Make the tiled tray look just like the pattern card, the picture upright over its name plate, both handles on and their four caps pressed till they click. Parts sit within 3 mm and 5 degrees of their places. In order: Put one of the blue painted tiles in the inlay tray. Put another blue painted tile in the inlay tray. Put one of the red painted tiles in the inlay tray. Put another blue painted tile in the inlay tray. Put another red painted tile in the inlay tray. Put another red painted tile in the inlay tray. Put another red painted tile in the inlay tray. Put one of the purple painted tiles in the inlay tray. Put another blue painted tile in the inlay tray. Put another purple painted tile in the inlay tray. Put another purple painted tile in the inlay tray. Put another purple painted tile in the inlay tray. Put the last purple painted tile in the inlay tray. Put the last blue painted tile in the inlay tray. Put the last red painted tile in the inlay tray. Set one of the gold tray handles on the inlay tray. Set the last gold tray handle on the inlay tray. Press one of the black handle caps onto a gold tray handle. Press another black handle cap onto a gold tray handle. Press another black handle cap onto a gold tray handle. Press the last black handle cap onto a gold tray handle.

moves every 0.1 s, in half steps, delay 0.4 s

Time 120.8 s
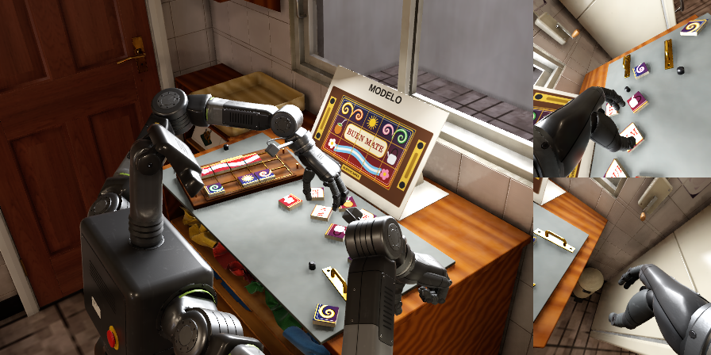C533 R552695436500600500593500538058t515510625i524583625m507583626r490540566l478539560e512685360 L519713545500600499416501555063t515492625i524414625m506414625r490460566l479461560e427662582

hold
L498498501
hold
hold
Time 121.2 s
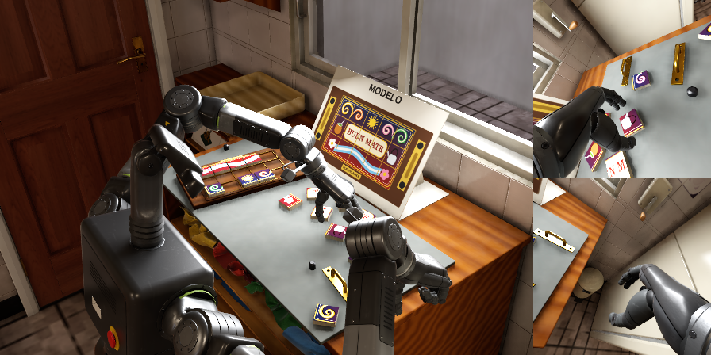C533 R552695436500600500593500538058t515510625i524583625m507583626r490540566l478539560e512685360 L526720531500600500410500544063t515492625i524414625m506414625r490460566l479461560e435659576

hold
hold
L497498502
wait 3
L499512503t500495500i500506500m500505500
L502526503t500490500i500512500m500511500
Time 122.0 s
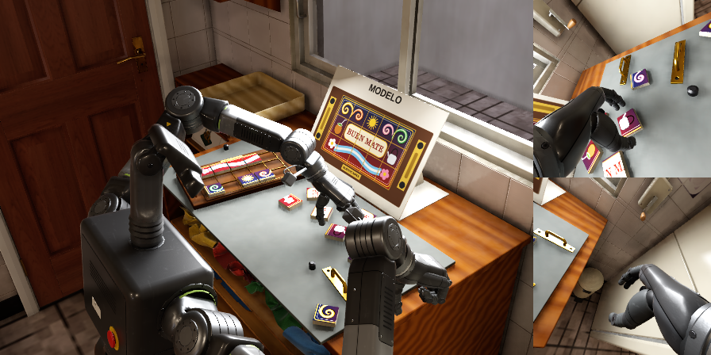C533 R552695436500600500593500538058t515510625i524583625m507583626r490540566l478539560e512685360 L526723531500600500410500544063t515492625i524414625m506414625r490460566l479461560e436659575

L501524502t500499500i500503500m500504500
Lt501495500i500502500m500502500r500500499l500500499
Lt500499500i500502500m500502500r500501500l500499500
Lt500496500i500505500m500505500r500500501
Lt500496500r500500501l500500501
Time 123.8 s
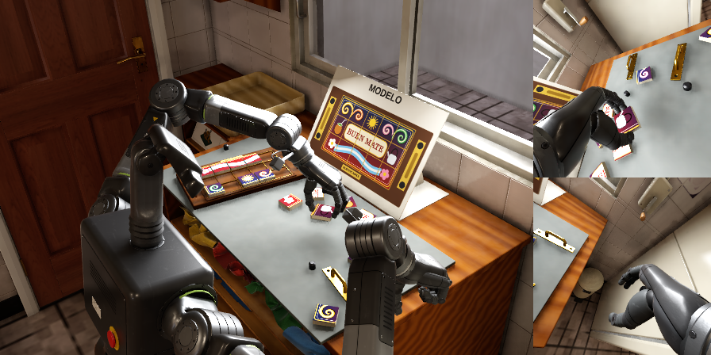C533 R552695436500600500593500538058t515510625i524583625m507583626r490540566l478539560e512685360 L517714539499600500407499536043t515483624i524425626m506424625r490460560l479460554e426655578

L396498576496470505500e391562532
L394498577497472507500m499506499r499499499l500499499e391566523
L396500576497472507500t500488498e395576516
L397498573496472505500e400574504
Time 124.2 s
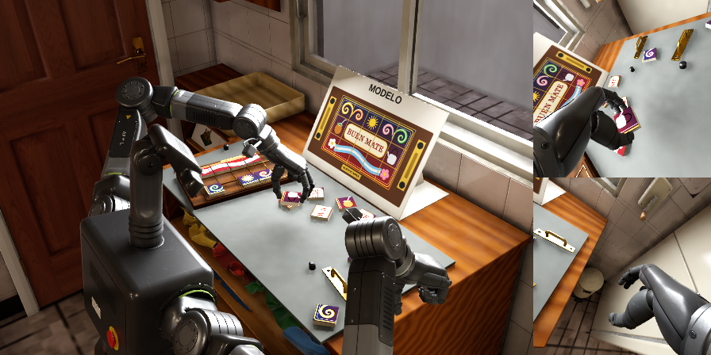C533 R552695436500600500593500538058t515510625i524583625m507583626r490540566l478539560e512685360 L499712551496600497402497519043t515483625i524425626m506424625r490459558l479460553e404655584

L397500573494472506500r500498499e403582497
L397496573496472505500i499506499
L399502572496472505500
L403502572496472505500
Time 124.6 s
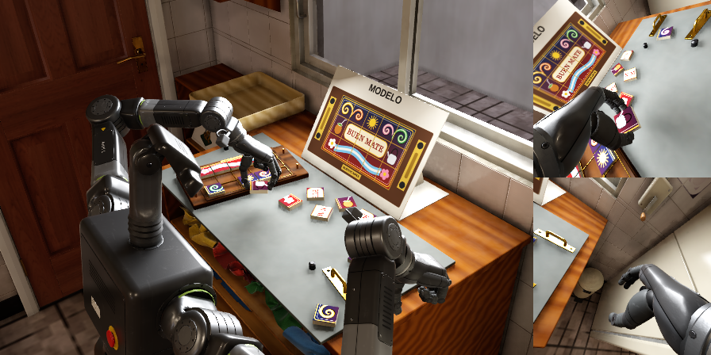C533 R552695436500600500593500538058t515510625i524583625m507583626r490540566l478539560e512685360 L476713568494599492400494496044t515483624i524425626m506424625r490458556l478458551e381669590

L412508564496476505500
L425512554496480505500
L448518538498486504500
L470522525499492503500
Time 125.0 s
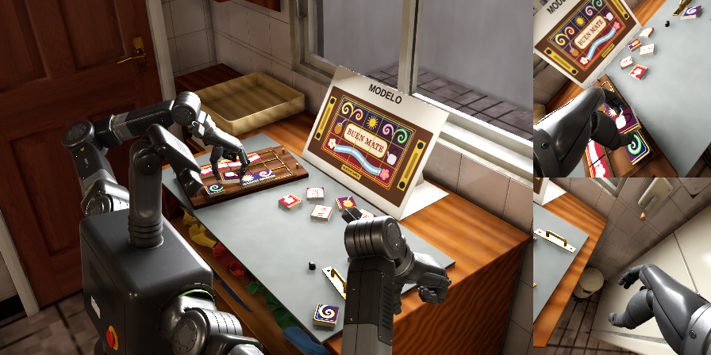C533 R552695436500600500593500538058t515510625i524583625m507583626r490540566l478539560e512685360 L455713582494599487403491477044t514483624i524425626m506425625r490457556l478458551e362685588

L487514510
hold
L500498500
hold
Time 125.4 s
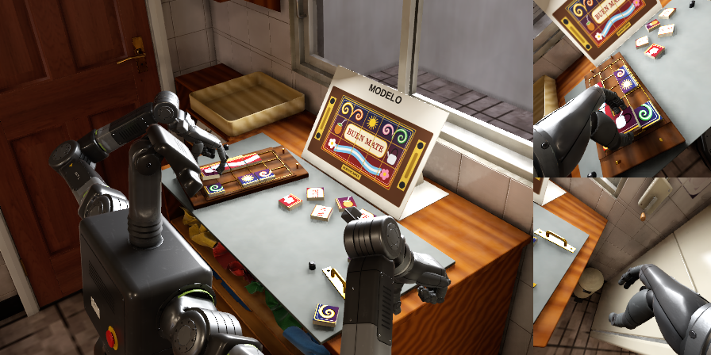C533 R552695436500600500593500538058t515510625i524583625m507583626r490540566l478539560e512685360 L442716592494598483407489465044t514483624i524425626m506425625r490457556l478458551e352697583

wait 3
L502498499
Lt502487498i499507499
hold
hold
L500506500
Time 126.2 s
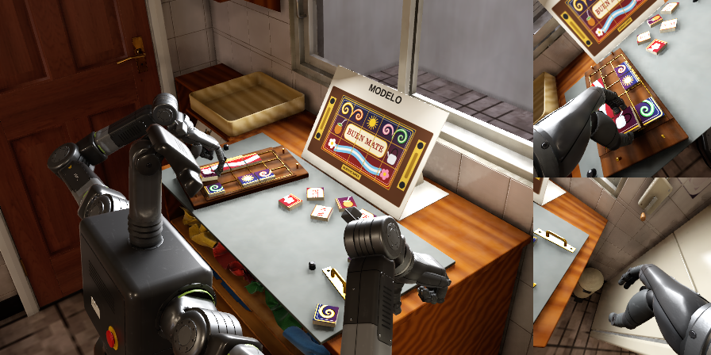C533 R552695436500600500593500538058t515510625i524583625m507583626r490540566l478539560e512685360 L441718593494598483407488464044t514483624i524425626m506425625r490457556l478458551e351698582

L500514500502498499500
L500516500
L500512500
L500508500
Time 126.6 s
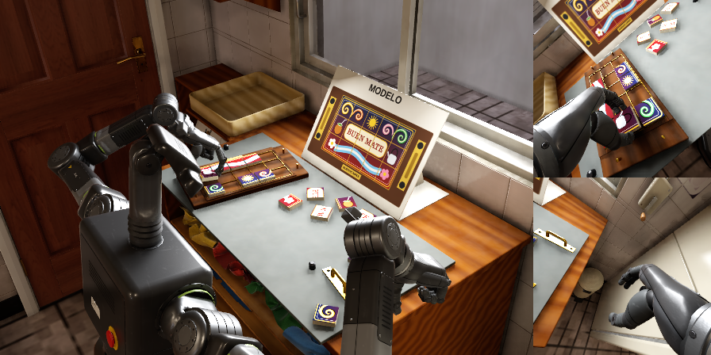C533 R552695436500600500593500538058t515510625i524583625m507583626r490540566l478539560e512685360 L441718593494598483407488464044t515483624i523425626m506425625r490457556l478458551e351698582

L501504502
L504500502
L504498502503500501500
L501500497512500497500
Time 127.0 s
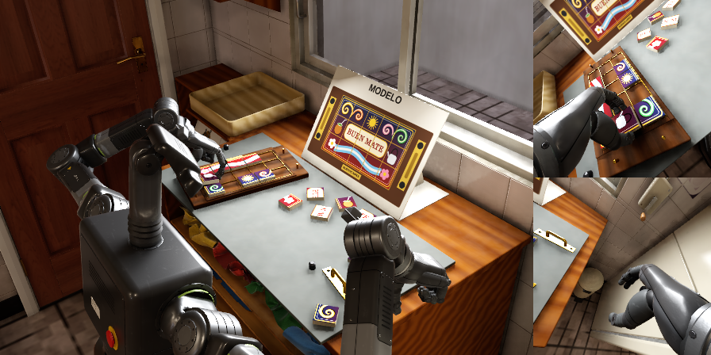C533 R552695436500600500593500538058t515510625i524583625m507583626r490540566l478539560e512685360 L441721593494599484408489463044t515483624i523425626m506425625r490457556l478458551e350699581

L499502494521498492500t499487498
L497502495518498494500
L499500498508500498500
hold
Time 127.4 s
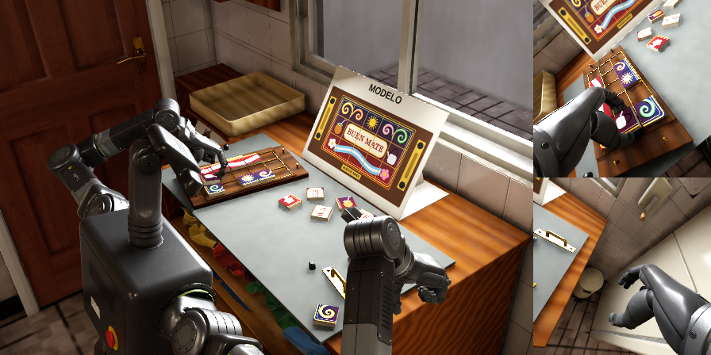C533 R552695436500600500593500538058t515510625i524583625m507583626r490540566l478539560e512685360 L442721594494599485408489463044t516484624i523425626m506425625r490457556l478458551e350699581

hold
Lt500491499i500504499m500504499
L500500500t500497500i500501500m500501500
Lt500501500i500499500m500499500
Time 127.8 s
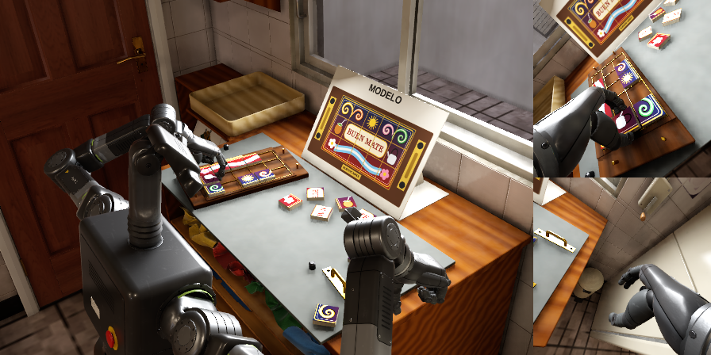C533 R552695436500600500593500538058t515510625i524583625m507583626r490540566l478539560e512685360 L441722593497600495408496462044t514483624i523425626m506425625r490457556l478458551e348701580

Lt500501500i500499500
Lt500501500i500498500m500498500
Lt500502500i500497500m500497500
Lt500505500i500493500m500494500r500501501l500501501
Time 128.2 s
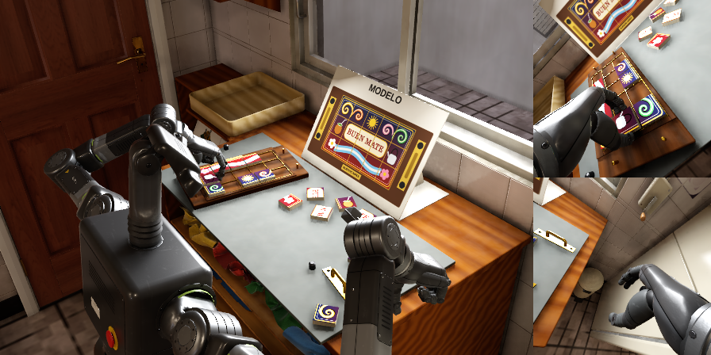C533 R552695436500600500593500538058t515510625i524583625m507583626r490540566l478539560e512685360 L442722593498600495408496462044t514484625i524425625m506425625r490457556l478458551e348702580

Lt500506500m500494500r500501502l500500503
Lt500503500r500502506l500501503
Lr500501504l501502506
Lt501499500m501499500r500502506
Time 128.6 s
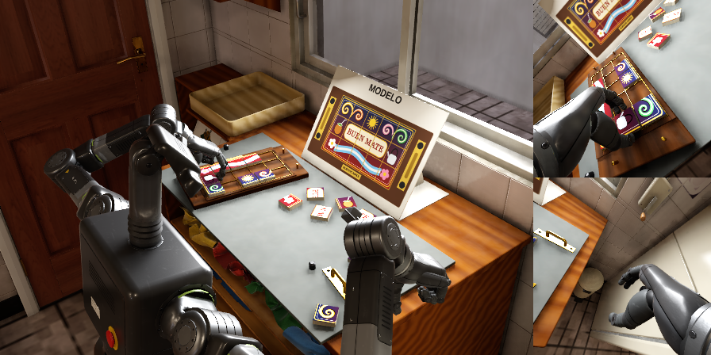C533 R552695436500600500593500538058t515510625i524583625m507583626r490540566l478539560e512685360 L442722593498600495408496462049t514487625i524423626m506423626r490457556l478458551e348702580

Lr500501505l500500503
L499496498r500501503l500500502
L499492498r500500502
L500490500
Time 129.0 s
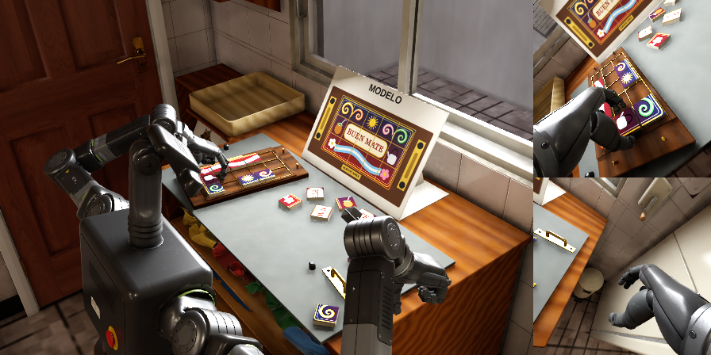C533 R552695436500600500593500538058t515510625i524583625m507583626r490540566l478539560e512685360 L442722593498600495408496462059t514491625i524417626m506417626r490459561l478460555e348702580

Ll501500501
hold
hold
L506486487502502499500t500502500i500497500m500498500
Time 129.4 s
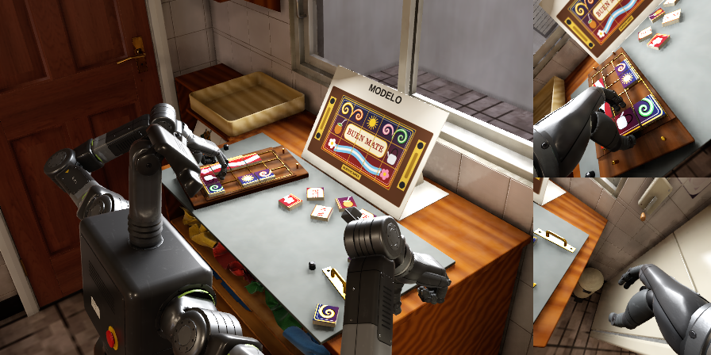C533 R552695436500600500593500538058t515510625i524583625m507583626r490540566l478539560e512685360 L441722593497600495408496462059t515490625i524417626m507416626r490460565l478461559e348701580

L517474469502504499500
L532472441500508500500
L544480418500512500500
L556488399500516500500
L562494389502516499500e555434526
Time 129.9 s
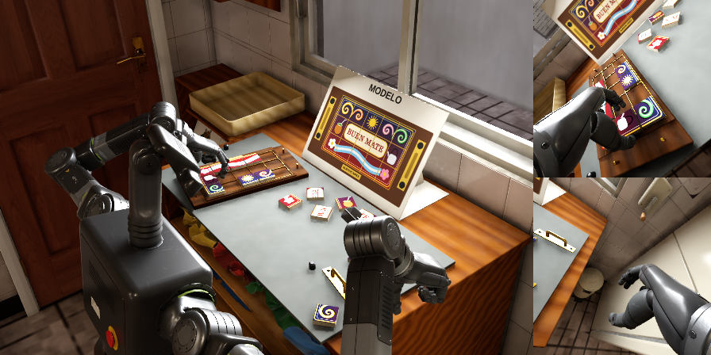C533 R552695436500600500593500538058t515510625i524583625m507583626r490540566l478539560e512685360 L442720593498600495408496462060t515491625i524416626m507416626r490460566l479461560e348701580

L563498383501516497500e568420525
L563498383501516497500e582412521
L563498383499518498500e599406513
L566498379500518500500
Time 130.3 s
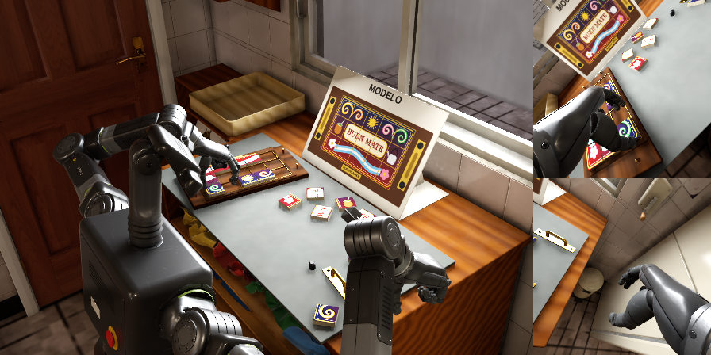C533 R552695436500600500593500538058t515510625i524583625m507583626r490540566l478539560e512685360 L452716574497600496404496471063t515492625i524414626m507415626r490460566l479461560e355693585

L565498382499516498500
L565500382501518497500
L565498382501518497500e636420466
L565498382499518498500e635428452
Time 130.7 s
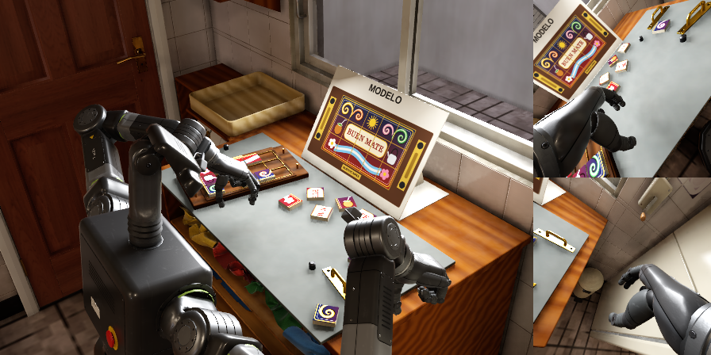C533 R552695436500600500593500538058t515510625i524583625m507583626r490540566l478539560e512685360 L464716553498600498402497481063t515492625i524414626m507415626r490460566l479461560e372675589

L565496382498516497500e633444442
L565496382500516496500e630456432
L563498383501516497500e623466425
L565496382501518497500e614474418
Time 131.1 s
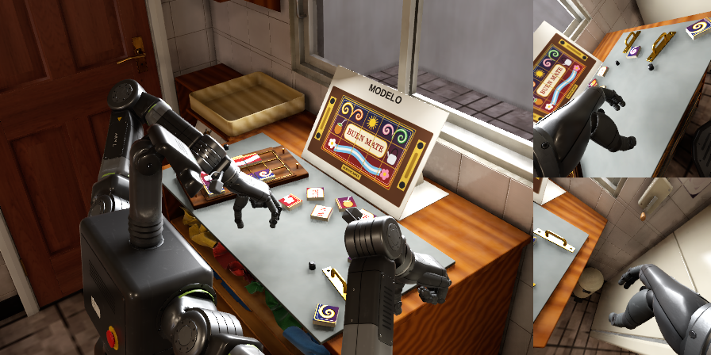C533 R552695436500600500593500538058t515510625i524583625m507583626r490540566l478539560e512685360 L478716526497600499400497495063t515492625i524414626m507415626r490460566l479461560e399657586

L563496383499518498500e605486414
L563496383498518497500e595494413
L562498386500516496500e588504410
L561502391500516496500e579510413
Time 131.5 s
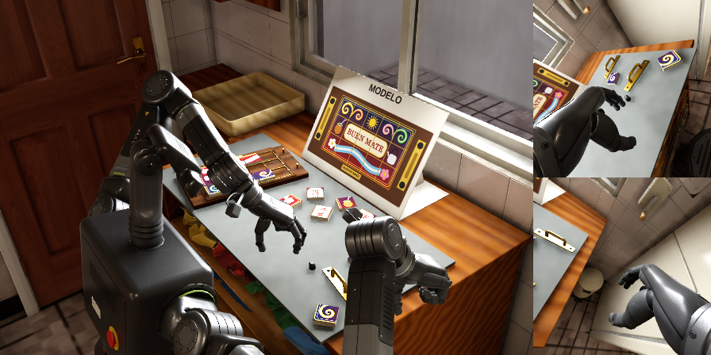C533 R552695436500600500593500538058t515510625i524583625m507583626r490540566l478539560e512685360 L492716502498600500400498506063t515492625i524414626m507415626r490460566l479461560e426646572

L555510404501514497500e571522423
L545518420501512497500e570546442
L531526447499508498500e560560471
L518526471498504497500e545560489
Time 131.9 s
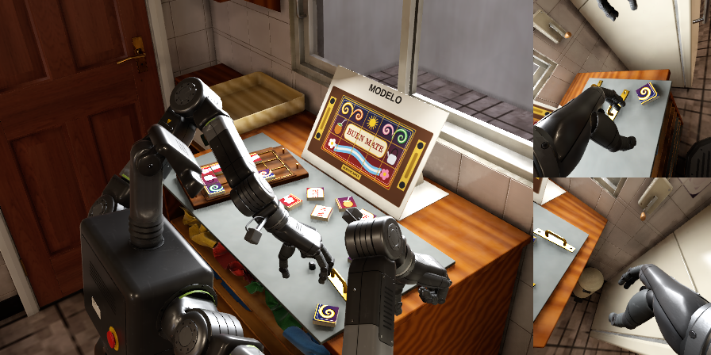C533 R552695436500600500593500538058t515510625i524583625m507583626r490540566l478539560e512685360 L505717478499600500402499519063t515492625i524414626m507415626r490460566l479461560e446645554

L507516491
hold
hold
hold
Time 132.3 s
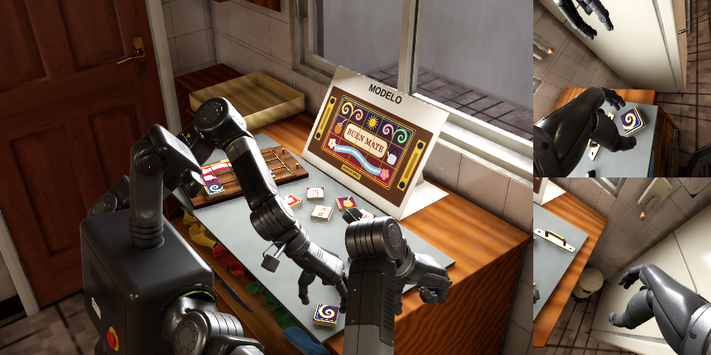C533 R552695436500600500593500538058t515510625i524583625m507583626r490540566l478539560e512684360 L513721463499600501403499526063t515492625i524414626m507415626r490460566l479461560e460653542

hold
hold
hold
L497498502
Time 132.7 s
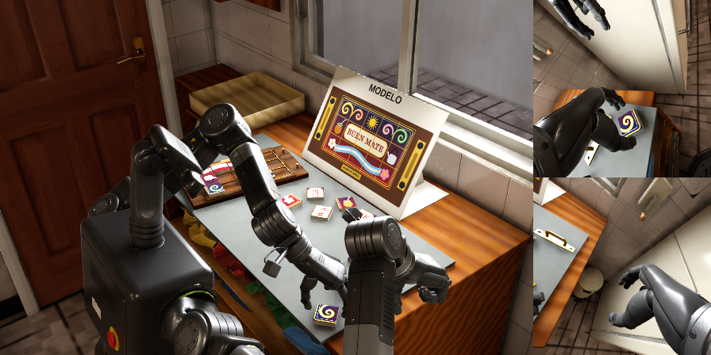C533 R552695436500600500593500538058t515510625i524583625m507583626r490540566l478539560e512684360 L514723462500600500404500526063t515492625i524414626m507415626r490460566l479461560e462657542

hold
L497498502
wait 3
L496514500500502500500t500495500i500505500m500506500e511522503
L496526500t500489500i500511500m500511500
L497522499498502501500t500494500i500507500m500507500
Lt500496499i500502499m500502499l500500499
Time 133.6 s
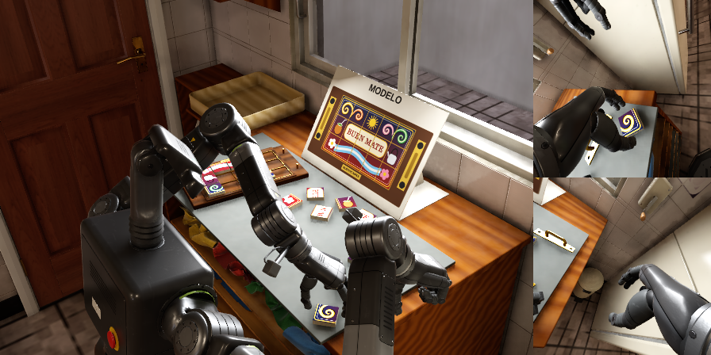C533 R552695436500600500593500538058t515510625i524583625m507583626r490540566l478539560e512684360 L514723463501600500403500526063t515492625i524414626m507415626r490460566l479461560e462657542

L497498499500500500500t500491499i500503500m500503499r500500497l500500498
Lt501487498i500505499m499506498l500500497
Lr500500497
Lt501488498i499507499m500508498r500500497l501499498
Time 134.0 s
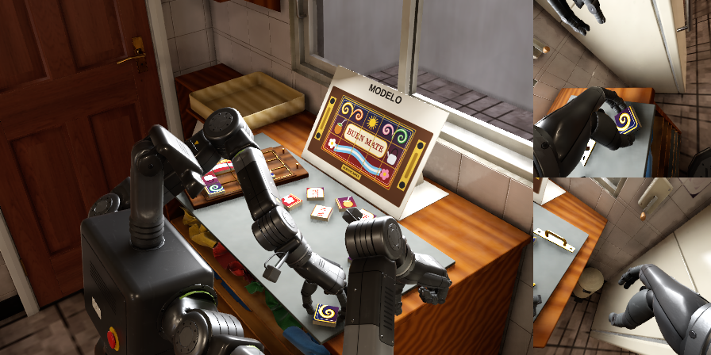C533 R552695436500600500593500538058t515510625i524583625m507583626r490540566l478539560e512685360 L514727463500600500404500527047t515485625i524423626m507423626r490460566l479461560e464661543

Lm500508499r500500497l501499498
L497494502r500500497l501499498
L496478505500498500500m500507499r500500497l500500498
L497458511500496500500
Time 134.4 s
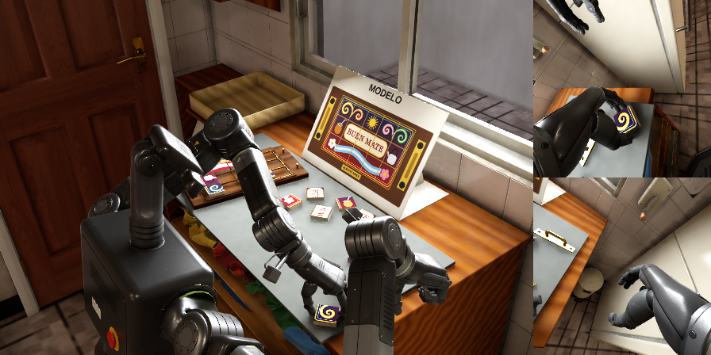C533 R552695436500600500593500538058t515510625i524583625m507583626r490540566l478539560e512685360 L514727462500600500404500527044t515482624i524423625m506423625r490460563l479461557e464661543

L493442532498486501500t500487498r500499497l500500498
L490438557498474501500
L485448588499460503500
L482466606498452504500r499499499l500499499e448468550
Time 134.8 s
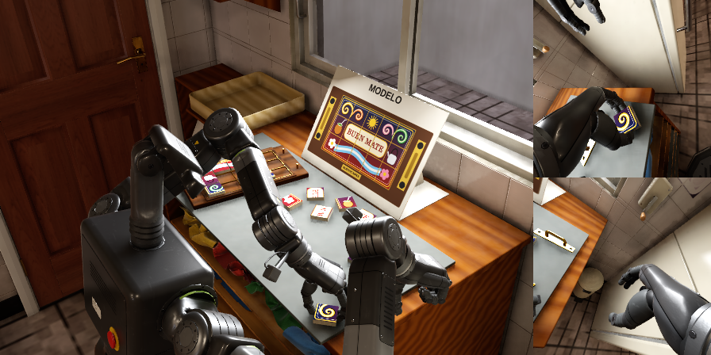C533 R552695436500600500593500538058t515510625i524583625m507583626r490540566l478539560e512685360 L513725463500600500404500527044t515482624i523424625m506424625r490460560l479460554e464660543

L480482619498444504500
L481492628498440504500
L477498630498440504500r500498499l500499499
L478500632497440502500e443494553
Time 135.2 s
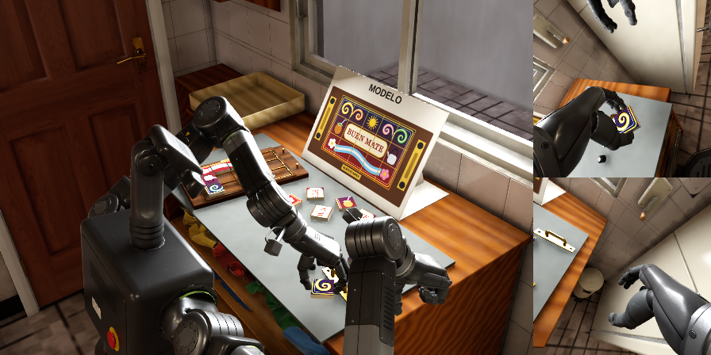C533 R552695436500600500593500538058t515510625i524583625m507583626r490540566l478539560e512685360 L512715471499600499401500514044t515482624i523424625m507424625r490459557l479460552e457654550

L478498632497438502500e443494548
L478498634497438502500e443500545
L478498632496440500500e446506542
L478500632496440500500e446508539
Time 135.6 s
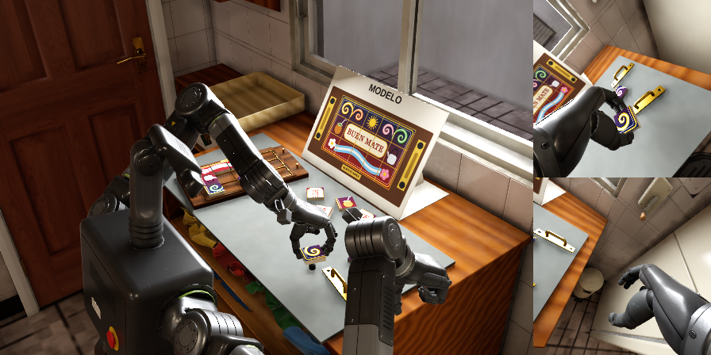C533 R552695436500600500593500538058t515510625i524583625m507583626r490540566l478539560e512684360 L508712499498600495405497470044t515482624i523424625m507424625r490458556l478458551e445651562

L477498633496438500500e449510535
L476498631497438499500e454512532
L477498633497438499500e459516529
L478498632497440499500e462514525
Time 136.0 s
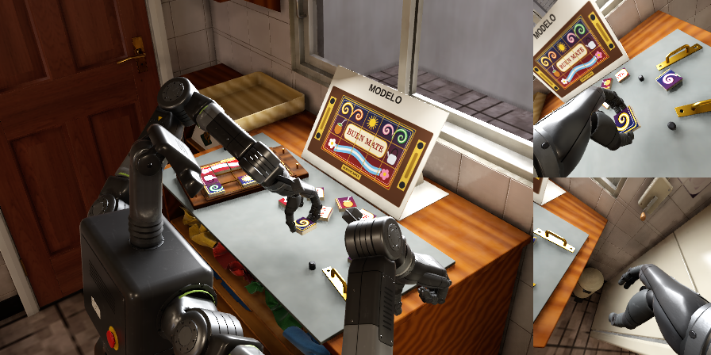C533 R552695436500600500593500538058t515510625i524583625m507583626r490540566l478539560e512685360 L505712522499600492422494437044t515482624i523424625m507424625r490457556l478458551e433651572

L477500630497440499500e467516522
L477498630498440497500e471514517
L478500627498442497500e479516515
L478502623500444496500e487516513
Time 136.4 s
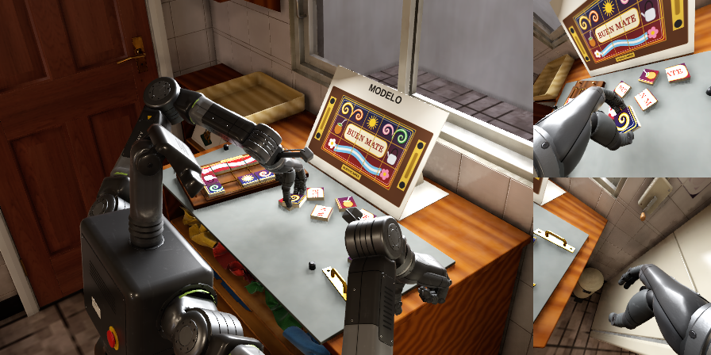C533 R552695436500600500593500538058t515510625i524583625m507583626r490540566l478539560e512685360 L500712552505599489461491408044t515482624i523424625m507424625r490457556l478458551e423654579

L480506612501448497500e493516511
L482512595501454497500e502516508
L487520568499468498500e504516507
L491524540499482498500
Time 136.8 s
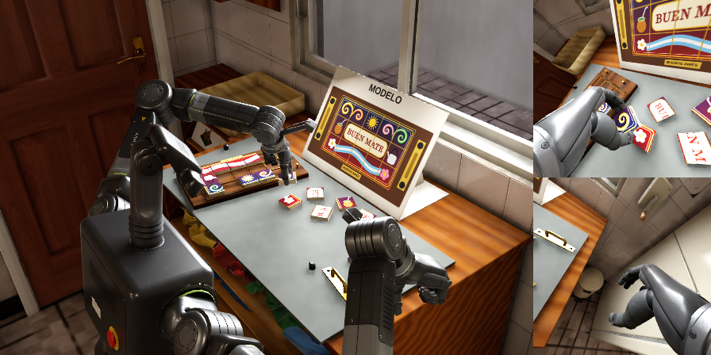C533 R552695436500600500593500538058t515510625i524583625m507583626r490540566l478539560e512685360 L497713575510599489497489401044t515482624i523424625m507424625r490457556l478458551e416657583

L496514516502492499500
hold
hold
hold
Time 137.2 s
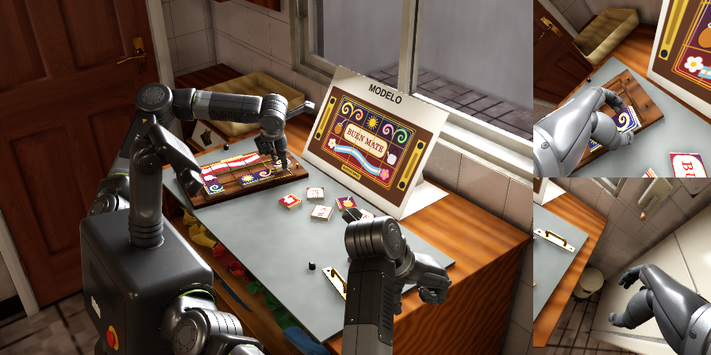C533 R552695436500600500593500538058t515510625i524583625m507583626r490540566l478539560e512685360 L493716598515599493533488406044t515482624i523424625m507424625r490457556l478458551e415661585

hold
hold
L499498498
hold
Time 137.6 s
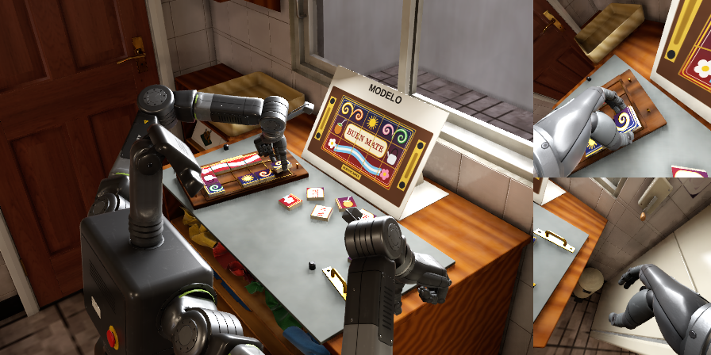C533 R552695436500600500593500538058t515510625i524583625m507583626r490540566l478539560e512685360 L493718600516599494536488407044t515482624i523424625m507424625r490457556l478458551e416662586

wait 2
L493498500499500498500
L491500501499498498500
L493506500
L496512500
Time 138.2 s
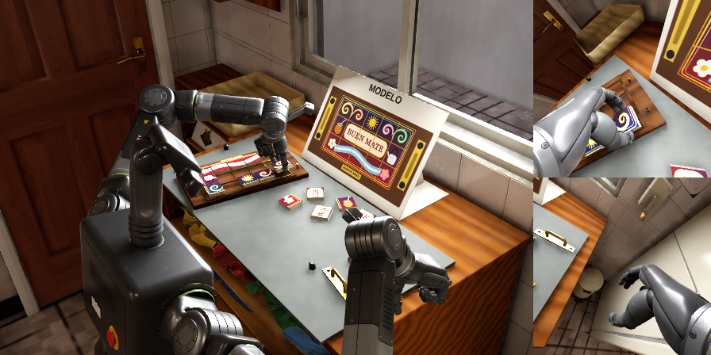C533 R552695436500600500593500538058t515510625i524583625m507583626r490540566l478539560e512685360 L493718600516599494536488407044t515482624i523424625m507424625r490457556l478458551e416662586

L498514501
L498512501
L496508500
L494502501
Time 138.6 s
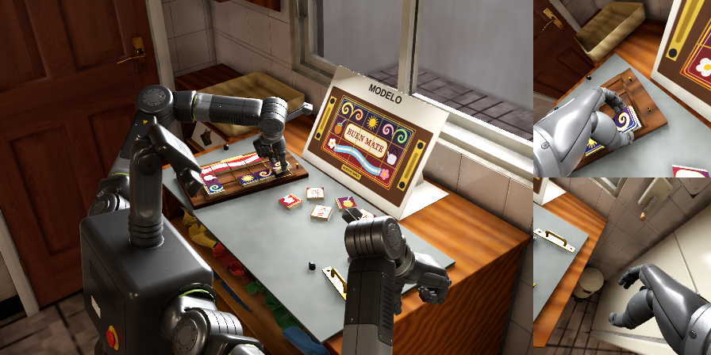C533 R552695436500600500593500538058t515510625i524583625m507583626r490540566l478539560e512685360 L493719600517598494536488408044t515482624i523424625m507424625r490457556l478458551e415662586

hold
L495500503499500503500
L500500500503500512500
L503502498508500521500
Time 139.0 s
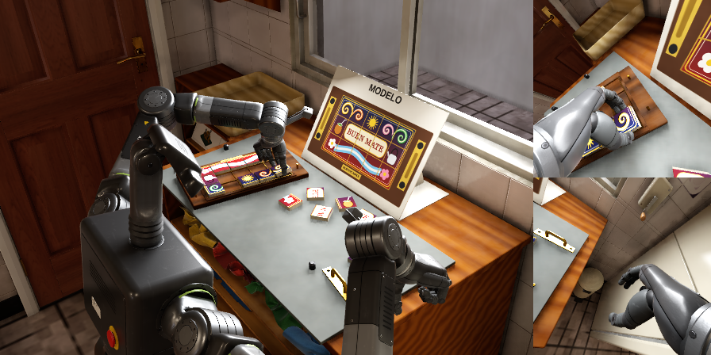C533 R552695436500600500593500538058t515510625i524583625m507583626r490540566l478539560e512685360 L493721600517598494536488408044t515482624i523424625m507424625r490457556l478458551e415663587

L505502497507500516500
hold
hold
hold
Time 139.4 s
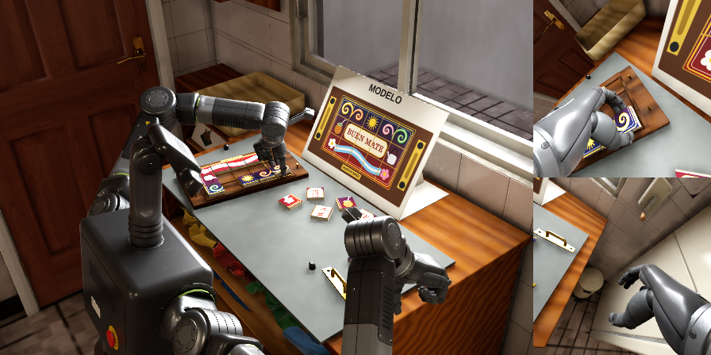C533 R552695436500600500593500538058t515510625i524583625m507583626r490540566l478539560e512685360 L492722600511599495537491408044t515482624i523424625m507424625r490457556l478458551e416663586

hold
Lt501490499i500504500m499505499
Lt500497500i500501500m500502500
L497500499t500501500i500499500m500499500
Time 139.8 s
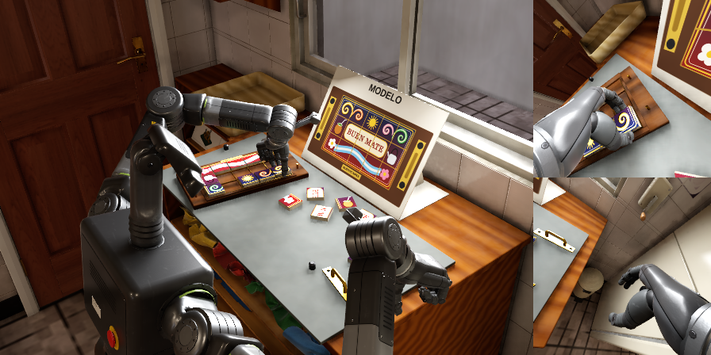C533 R552695436500600500593500538058t515510625i524583625m507583626r490540566l478539560e512685360 L493722600506600497538495407044t515482624i523424625m507424625r490457556l478458551e421663585

Lt500501500i500499500
Lt500502500i500498500m500498500
Lt500502500i500498500m500498500
Lt500505500i500494500m500494500r500501501l500501501
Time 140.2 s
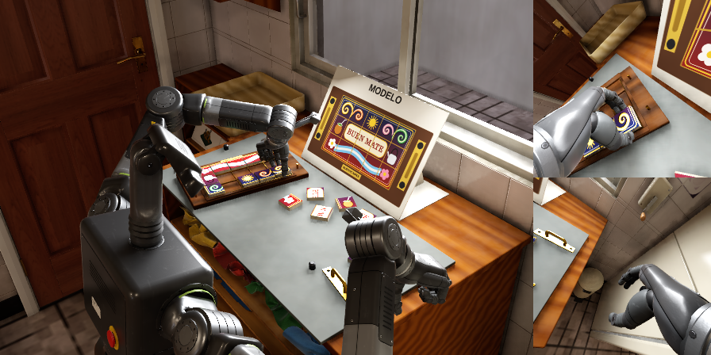C533 R552695436500600500593500538058t515510625i524583625m507583626r490540566l478539560e512685360 L493722600506600497537495407045t515483624i523423625m506424626r490457556l478458551e421663585

Lt500505500i500495500r500501502l501502504
Lr500502506l500501503
Lr500501504l501502505
Lr500503504l500501503
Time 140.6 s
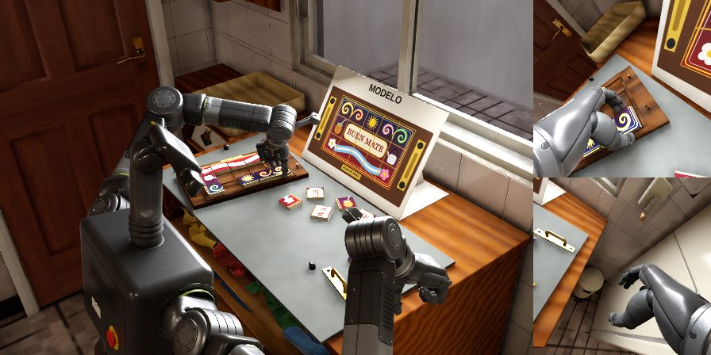C533 R552695436500600500593500538058t515510625i524583625m507583626r490540566l478539560e512685360 L493722600506600497537495407050t515486624i524421625m507421626r490457556l478458551e421663585

L498496501r500501505l500500503
Ll500500502
L498492501r500499503
L497490499l501500501
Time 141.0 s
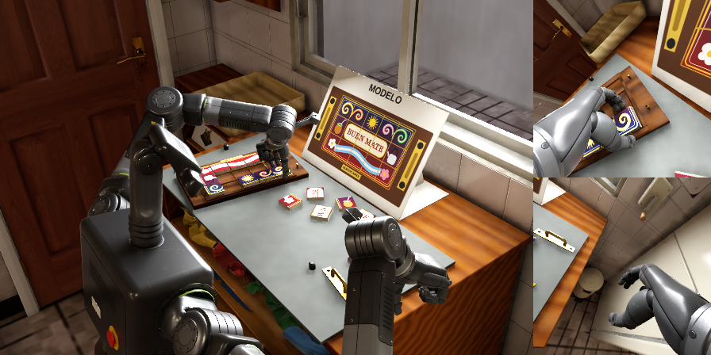C533 R552695436500600500593500538058t515510625i524583625m507583626r490540566l478539560e512685360 L493722600506600497537495407058t515490624i524417625m507417625r490459561l478460555e421663585

Ll501500501
hold
Ll500501501
hold
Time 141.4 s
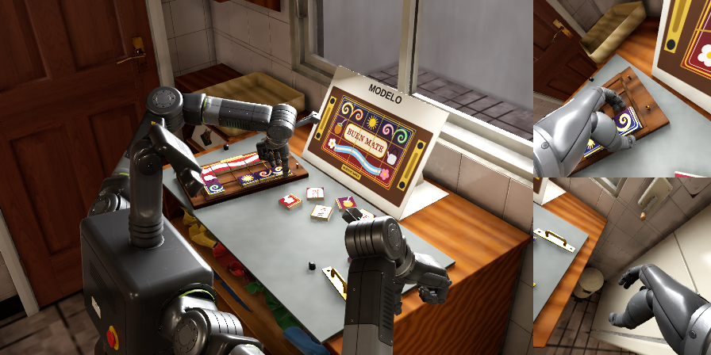C533 R552695436500600500593500538058t515510625i524583625m507583626r490540566l478539560e512685360 L493721600506600497538495407059t515490624i524417625m507417625r490460565l478460558e421663585

hold
L502480496500502500500t500502500i500497500m500497500
L512464486499508503500
L536456462501520502500i500498500m500498500e528474476
L556466438502530503500e544476469
L575480418503540505500e559482462
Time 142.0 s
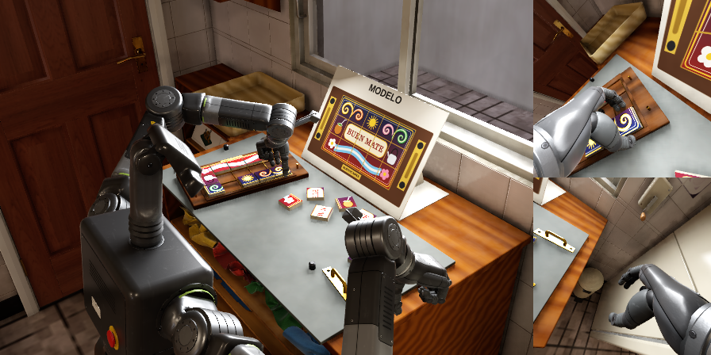C533 R552695436500600500593500538058t515510625i524583625m507583626r490540566l478539560e512685360 L493721600506600497537495407059t515490624i524417625m507416625r490460566l479461559e421662584

L579500413503544505500e564492462
L572520422505540504500
L556536438504532502500
L532542464502520499500
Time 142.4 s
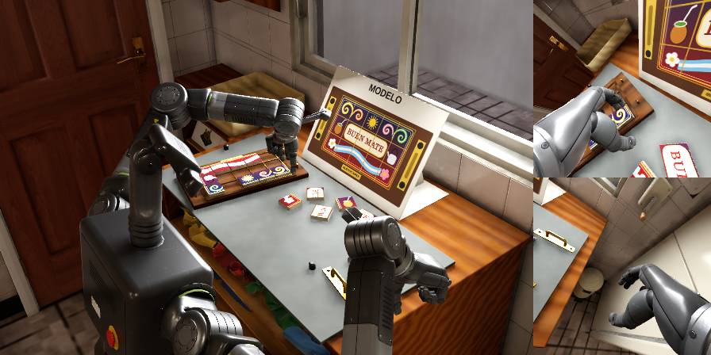C533 R552695436500600500593500538058t515510625i524583625m507583626r490540566l478539560e512685360 L499714593504600497526496403063t515492624i524414625m507414625r490460566l479461559e426658580

L511538484499510498500
L500522496
L497508499500500500500
hold
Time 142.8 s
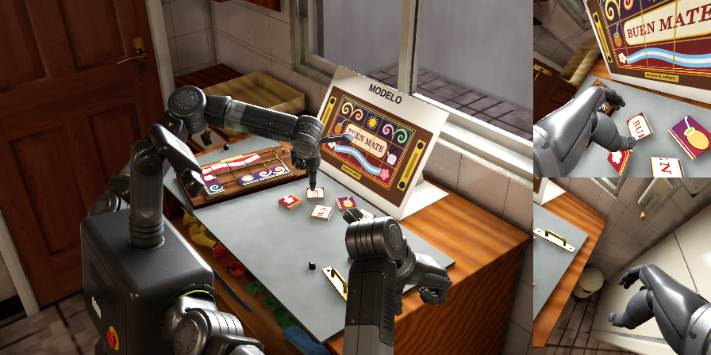C533 R552695436500600500593500538058t515510625i524583625m507583626r490540566l478539560e512685360 L514717578499600500499500400063t515492624i524414625m507414625r490460566l479461559e438659574

hold
hold
hold
hold
